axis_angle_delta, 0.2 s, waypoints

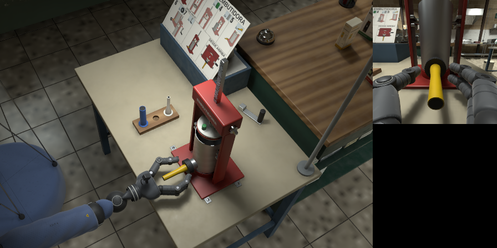R 898 -242 67, 86 51 0, 51 -86 -6, 66, tips 0 -45 176, 15 44 178, -15 43 178. Base. Camera 848 -965 1387, 5 58 -81, 100 0 5

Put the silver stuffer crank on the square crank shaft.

position: -4.2 -2.8 0.1; rotation: -0.86 -0.52 0.00 6.7; gripper: 6.6; thumb: 0.0 -0.1 0.0; index: 0.0 0.0 0.0; middle: 0.0 0.1 0.0
base: 0.0 0.0 0.0
